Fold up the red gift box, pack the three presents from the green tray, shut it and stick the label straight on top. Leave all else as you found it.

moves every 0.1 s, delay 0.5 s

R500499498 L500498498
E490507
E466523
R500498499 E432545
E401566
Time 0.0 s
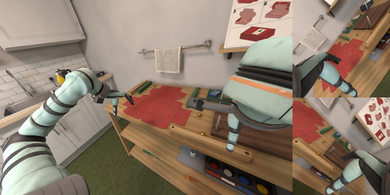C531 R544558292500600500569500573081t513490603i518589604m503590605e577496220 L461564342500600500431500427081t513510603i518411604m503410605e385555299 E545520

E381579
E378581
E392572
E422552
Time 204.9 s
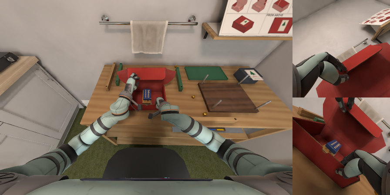C555 R516632327489598517497483598000t513535604i518544605m503544605e586615264 L487598349532550581501585447019t513477604i518448606m503443605e416617258 E500550

Lm499504502
Lm499506502
Rt503526487i498481490m501489494 L499499498499499499500t500496500i500504500m499505501
R500498500t501509496i499493497m500496498 L495498488493497499500t500490500i500509500m499510501e497501497
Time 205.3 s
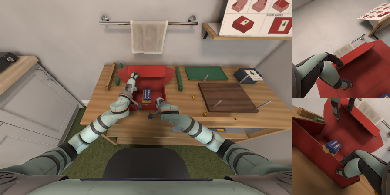C555 R516632327489598517497483598000t513535604i518544605m503544605e586615264 L487602350533557575501579439057t513493604i518428605m505419602e416616260 E500550

R500496500t500499500i500501500m500501500 L490496479486496499500t500489500i500511500m499513501
R500495500t500499500i500502500 L484494479484497500500t500495500i500505500m499513501
R500495499t500499500i500502500m500502500 L478492483483498500500t500497500i500504500m500512500
R500495499t500499500i500502500m500502500 L473489489483499499500t500498500m500505500
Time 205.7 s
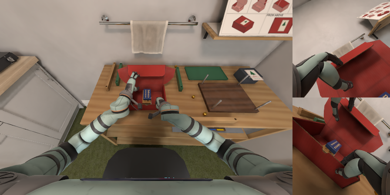C555 R516632327489598517497483598000t513535604i518544605m503544605e586615264 L487603350533558575501579439059t513494604i518427605m504418604e416616260 E500550

R501493499t500495500i500506500m500506500 L471488496483499499500m500505500e487490509
R507478500500501501500t500488500i500511500m500511500 L473487507484499499500t500501500i499500500m500500501e489486520
R515464502500502502500t500486500i500513500m500514500 L475485518484498499500t501491498i499506499m500504499
R526463505500502504500i500510500m500510500 L477483529484497499500t500499500i500501500m500502500
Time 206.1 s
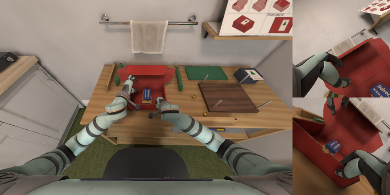C555 R516631327489598517497483598001t513532604i518546606m503545606e585615264 L483601343530569566505568427039t513485604i518437605m503430605e414616257 E500550

R536467509500503506500e523489501 L480481537485496499500t500492499i500505499m500504499
R538466514501503508500t500498500 L481481541485495499500t501483496i500511498m500507499
R533464520501502510500 L482481538486496498500t500502501i500498501m500501501
R527463525501502510500 L489487522491498499500
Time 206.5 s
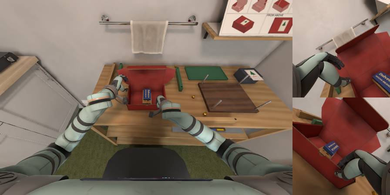C555 R518626328488598517498483598011t513528604i518551606m503551605e585614265 L471598341531583547507547412034t513484604i518438605m503436605e409613261 E500550

R521463529501502509500 Lm500497501
R513468536501502506500 L498498499501499500500
R507473542501503503500
R505475547 Lt500501500
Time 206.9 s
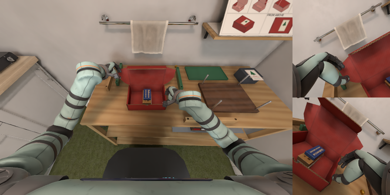C555 R531611332480596518503483598031t513517604i518561606m503561606e593610266 L461591356531591528513525404021t513476603i517444604m503440605e410602278 E500550

R503478545500502500500
R501487528
hold
hold
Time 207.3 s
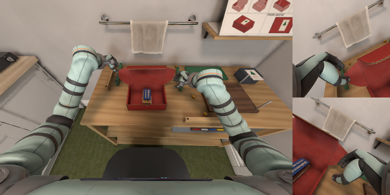C555 R540596346468593519508483598031t513517604i518561606m503561606e597603274 L458588362531593521516517403029t513481605i518440606m503439606e411597284 E500550

R500498498
R499502500 L501501499
R493518507 L506517505
R488532513501500499500 L510531510499499500500
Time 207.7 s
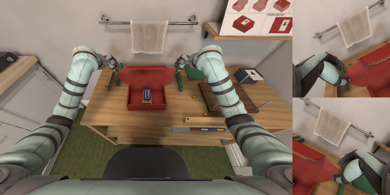C555 R541588363468593519511484598031t513517604i518561606m503561606e593594286 L458588362531592522516517403030t513482605i518439606m503439605e411598283 E500550

R491523509 L508523507
R497507502 L503507501
hold
hold
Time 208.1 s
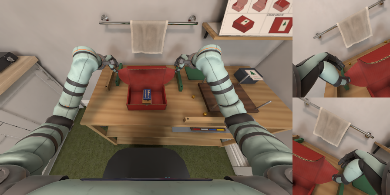C555 R541588364468593520511483598031t513517604i518561606m503561606e593594286 L458588362531592522516518403030t513482605i518439606m503439605e411598283 E500550

hold
hold
L500499500
R499499500 L500499500
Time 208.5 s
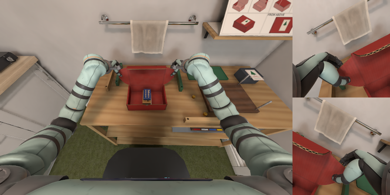C555 R538597367469593520511482598031t513517604i518561606m503561606e590598284 L461597364531593521517517403030t513482605i518439606m503439605e414601281 E500550

hold
hold
hold
Lt500496501i500494501m500503501
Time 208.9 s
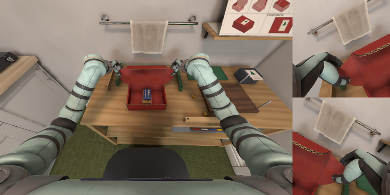C555 R538597367469593520511482598031t513517604i518561606m503561606e590598285 L461597364531593521517517403030t513482605i518439606m503439605e414601282 E500550

Lt500493500m500506498
Lt500493499i500494500
Lt501491499i500494500m500506498
Lt501492499i500494500m500506498
Lt501493499i500494500
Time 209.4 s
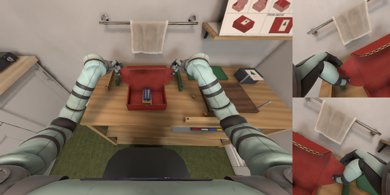C555 R537597368468593520511482598031t513517604i518561606m503561606e590598285 L461597365531593521517517403030t513482605i518439606m503439606e414601282 E500550

Lt501493499i500494500m500505498
Lt501493498i500494499m500505498
Lt501493499i500494499m500505498
Lt501493499i500494499m500505498
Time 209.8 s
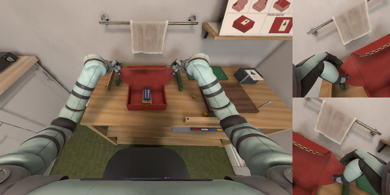C555 R537598368469593520511482598031t513517604i518561606m503561606e590598285 L461597365531593521517517403021t513472604i518430606m503446604e414601282 E500550

Lt500493498i501494499m500505498
Lt500491497i501494499
Rt501506500i500504500m500496500 Lt499491497i501494499
Rt500505501i500506501m500497501 Lt499491497i500494499
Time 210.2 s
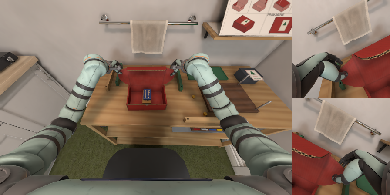C555 R537598367469593520511482598031t513517604i518561606m503561606e590598285 L461597365531593521517517403016t515466603i518424606m503451602e414601282 E500550

Rt500506500i499506500m500494498 Li500494498m501505497
Rt500507499i500506500m500494498 Li500494498
Rt501509499i500506500m500494498
Ri501506500m500494498
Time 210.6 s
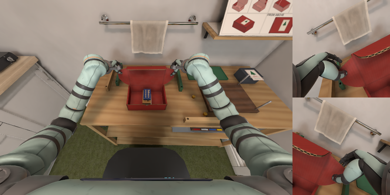C555 R537598368469593520511482598030t513518605i518561606m503560606e590598285 L461597365531593521517517403017t514463603i519416605m503451602e413601282 E500550

Rt501507499i500506500m500494498
Rt501507499i500506500m500495498
Rt501507499i500506500m501495498
Rt501507498i500506499m501495497
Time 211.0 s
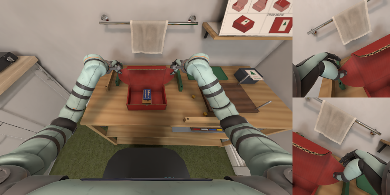C555 R537598368468593520511482598024t513525604i517568606m503554604e590598285 L461597365531593521517517403020t514463603i519410603m504450602e413601282 E500550

Rt501509497i501506499m501495497
Rt500509497i501506499
Rt499509497i501506499
Rt499509496i500506498m500495497
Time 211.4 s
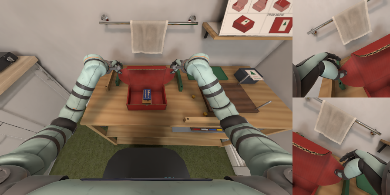C555 R537598368468593520511482598016t514533604i518576606m503548602e590598285 L461597365531593521517517403020t514462603i519408603m504450602e413601282 E500550

Ri500506498
Rt499509497i500506498
R501497498
hold
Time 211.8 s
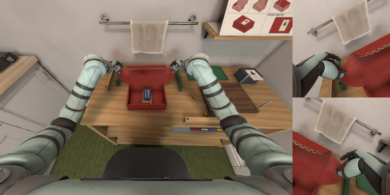C555 R537598367468593520511482598017t515536603i518583605m504548602e590598285 L461597365531593521517517403020t514462603i519408603m504450602e414601281 E500550

hold
R499499487500506501500 L501499488501493501500
R498499476500513501500 L502500478501486501500
R497499478500516501500 L504499479501483500500
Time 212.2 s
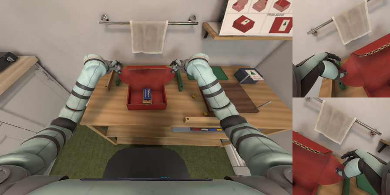C555 R537598367468593520511482598020t514537603i519590603m504549602e590598285 L461597365531593521517517403020t514462603i519408603m504450602e414601281 E500550

R496499486500517500500 L505499486500483500500
R494499490499517500500 L507500491500483500500
R493499492499517500500 L508500493500483499500e527507501
R494499492499517503500 L510500493499484496500e528506501
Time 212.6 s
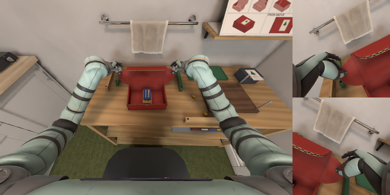C555 R537598364469592522517482597020t514537603i519591603m504549602e589599283 L461598361529593524523518404020t514462603i519408603m504450602e414602280 E500550

R494499491499517507500 L511500493498485493500e525504501
R493499492499515509500 L513500495498487491500e518501502
R492499492499513510500e481505498 L515499496499490490500e512499503
R492499493499510511500e492501500 L516499497499494489500e506498504
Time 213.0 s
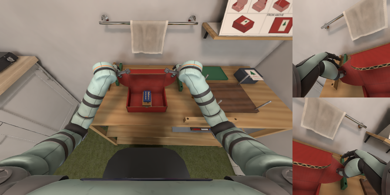C555 R536598358476592530544483588020t511538603i519591603m504551603e579606282 L463598356522592532550518415020t511461603i519408603m504448603e426608279 E500550

R492499495499507512500e499500500 L518499499500497488500i500494497e501497505
R492499497501506511500e502499500 L518499500501498490500e497495505
R492500498502505508500e501500499 L517500500502498492500i500494497e495495505
R494500498501503505500e500501499 L512500500e496496504
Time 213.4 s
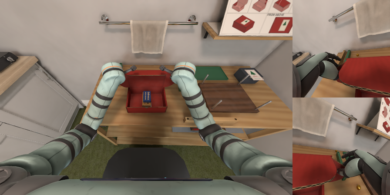C555 R534598355472590534564491576020t509539603i519591603m504552603e569609280 L468598355526590535567509426020t510460602i519408603m504447603e434609279 E500550

Ri500506498 L506500500500500498500e499498503
hold
Ri500506497
Rt499506498i501506497 Lt498510503m500503500
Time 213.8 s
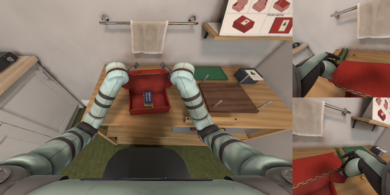C555 R532597354463585538572500570018t512540602i519591603m504551602e569610280 L474598355536585537571501429022t510460602i519403600m504447603e434608281 E500550

Rm500493497 Lt499508501
Ri500503499 Lt499509502m499503500
Lt498512502
Lt498512502
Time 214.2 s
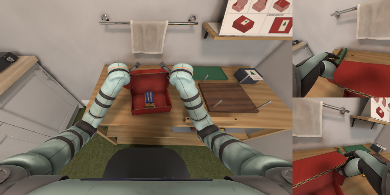C555 R531597354462584539573502568021t513540603i519596601m504550602e569610280 L475598355538584538571499430023t510460602i519402599m504447603e433607281 E500550

Lt498512502m500502500
Lt498512501
Lt498512500m500502500
Lt498512500
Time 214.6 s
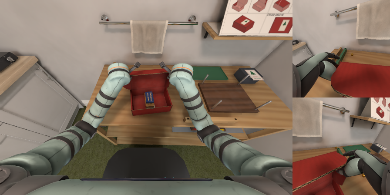C555 R530598354461584539573502568024t513540603i519601598m504550602e568610280 L476598355539584538571499430030t509468604i519402599m503448604e433607281 E500550

Lt497512499m500502500
Lt497512499
Lt497512498
Lt498512497
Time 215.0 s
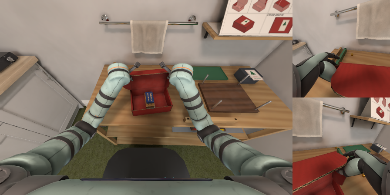C555 R530598354461584539573502568024t513540603i519601599m504550602e569610280 L476598355539584538571499430043t506482606i519402599m503449604e433607281 E500550

Rt498490503i500502499m500497501 Lt498512496
Rt499491502m500497500 Lt498512496
Rt499491502 Lt498511496
Rt499489502i500502499m500497500 Lt499508497
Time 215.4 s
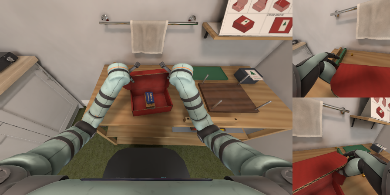C555 R530598354461584539573502568024t513540603i519601599m503550602e569610280 L476598355539584538571499430056t502495605i519402599m503451604e433607281 E500550

Rt498488502 Lt501507498
Rt498488501 Lt502507498
Rt498488501 Lt504505499
Rt498488500m500497500 Lt504503499
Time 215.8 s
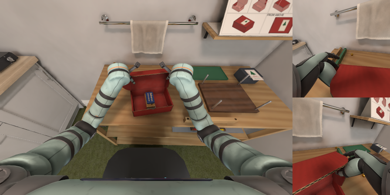C555 R530597354461584539573502568031t511533605i519602598m503549603e569610280 L476598355539584538571498430069t499508602i519402599m503451604e433608281 E500550

Rt498488500 Lt504500500
Rt498488499 Lt503499501
Rt498488498m501497500
Rt498489498
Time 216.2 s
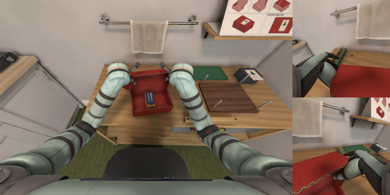C555 R530598354461584539573502569045t509519607i519604597m503549603e569610280 L476598355539584538571499430078t500517599i519402599m503451604e433608281 E500550

Rt498489497m501497500
Rt498488497m501496499
Rt498488496m500495498
Rm500494497
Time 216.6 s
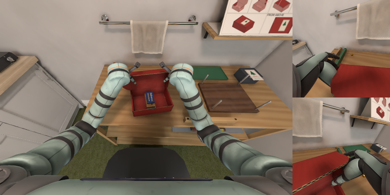C555 R530598354461584539573502569057t507507607i519604597m503548604e569610280 L476598355539584538571499430077t503516599i519402599m503451604e433608281 E500550

Rt499493497
L499498498500502502500i500499500
Rt500498499m500494497 L494498495501506506500
Rt500498499 L490498493501510509500i500499500
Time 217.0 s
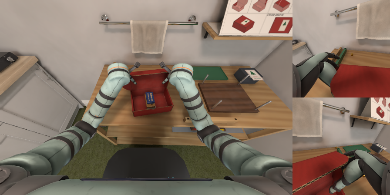C555 R530598354461584539573502569069t505494604i519604597m504547605e569610280 L476598355539584538571499430077t503516600i519402599m503451604e433608281 E500550

Rm500495497 L489498493501511510500i501497499
Rm500495497 L488497493501511510500t500499500i501497498
L488497492501511510500
Rt499499500 L489498491501511510500e476492499
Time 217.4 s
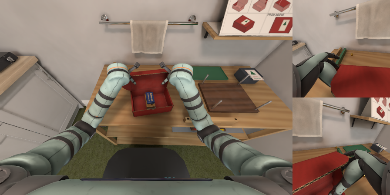C555 R530598354461584538573502569076t504486600i519604597m504545604e568610279 L475598355539584537569500428077t503516600i519401599m503451604e432607281 E500550

Rt497499499m500499500 L490498490501511510500
Rt497499499m500502502 L491498491500509508500i500500501
Rt501499500m500504503
Rt502498499m500505503
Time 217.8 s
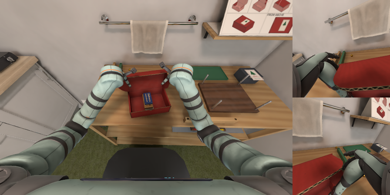C555 R530598354461584538573502569075t504484600i519604597m504540601e568610279 L470598352531589533555511417078t504515600i520398598m503451604e424606280 E500550

Rm500505502 L500498499500500500500i500499500
Rt501499500m500503500 L500498499
Rt500498499m500500499
Rm500497498 L498498498500499500500
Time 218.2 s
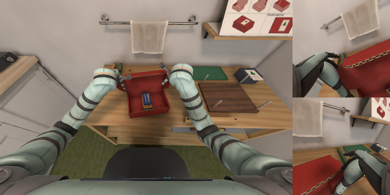C555 R530598354461584538573502569077t501483599i519604597m504541602e569610280 L466598348524593529541518411078t504515600i520397597m503451604e414603279 E500550

Rt500500499m500495497 L493498495500495500500
Rt500499499m500495497 L490498493500493500500
Rt499500500m500495498 L489498491500492499500
Rt496501500m500496499 L491498492500493500500
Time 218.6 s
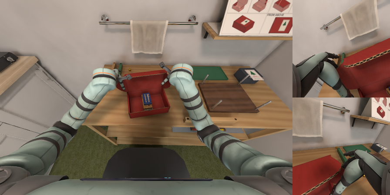C555 R530598354461584538573502569081t504481599i519604597m504546604e568610280 L466598348524593529541518411078t504515600i520397598m503451604e414603279 E500550

Rt496501500m500497500 Lm500501500
Rt500500499m500499501
Rt502500500m500501501
Rm500503501
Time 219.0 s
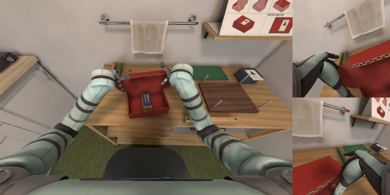C555 R530598354461584538573502569080t503480597i519604597m504542601e569610279 L462597346522592531549517415078t504515600i520398598m503451604e415606277 E500550

Rt500499500m500503501
Rt500499500m501503500 L500498498
Rt501499500m500501500 L501498498
Rm500499499 Lm500501500
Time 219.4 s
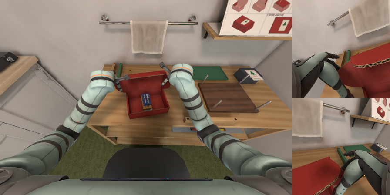C555 R530598354461584538573502569079t501480597i519604597m504540602e569610280 L461597345520593532552517416077t504515600i520398598m503452604e416607276 E500550

Lm500502500
hold
Rm500498499
Rt500502501m500500501 Lm500502500
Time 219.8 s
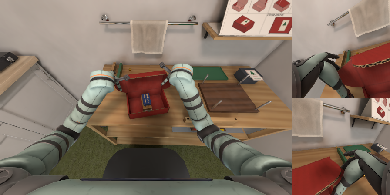C555 R530598354461584538573502569081t502480597i519604597m504543603e569610280 L461597345520593532552517416077t504515600i520398598m503452604e416607276 E500550

Rt501509504
Rt501505503m500501501 Lm500502500
Rt501509504m500496498 Lm500502500
Rt501512505m500496498 Lm500502500
Rt501512504m500496498 Lm500502500
Rt501512503m501496497
Rt502512503 Lm500502500
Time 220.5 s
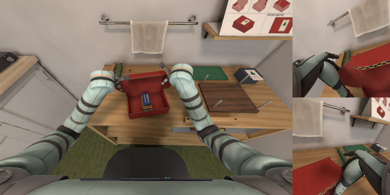C555 R530598354461584538573502569078t503483599i519604597m504543603e569610280 L461597345520593532551517416077t504515600i520398598m503453605e417607276 E500550

Rt502512502m501496497
Rt502512502 Lm500502500
Rt502512501m500498498
Rt502512500
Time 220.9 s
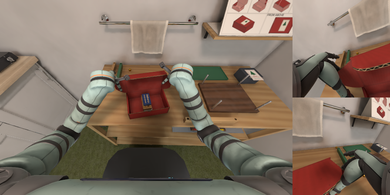C555 R530598354461584538573502569067t505493603i519604597m503541602e569610280 L461597345520593532551517416076t504515600i520398598m503454605e416607276 E500550

Rt502512500m500500499
Rt502512499m500501499 Lt501498501m501500500
Rt502511499m500502500 Lt500491504m501499500
Rt502511498m500501499 Lt500491503m501503497
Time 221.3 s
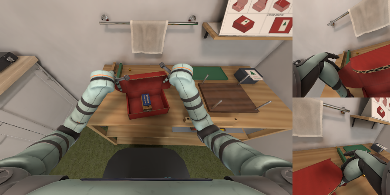C555 R530598354461584538573502569052t507507606i519604597m505538600e569610280 L461597345520593532551517416075t504515600i520398598m502456605e417607276 E500550

Rt502510498m500499499 Lt501485504
Rt502509498m500497497 Lt502479504m500500499
Rt502509498m499495496 Lt502480502m500502497
Rt502509498 Lt502480501m501504496
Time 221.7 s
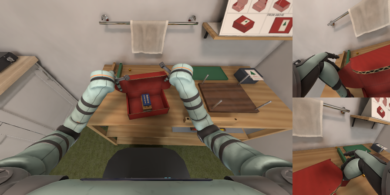C555 R530598354461584538573502569038t509520607i519604597m505538599e569610280 L461597345520593532551517416075t504515600i520398598m503456605e417607276 E500550

Lt503480499
Rt502509498m499496497 Lt503481498m501506495
Lt504481497m500506495
Lt504482496m500506495
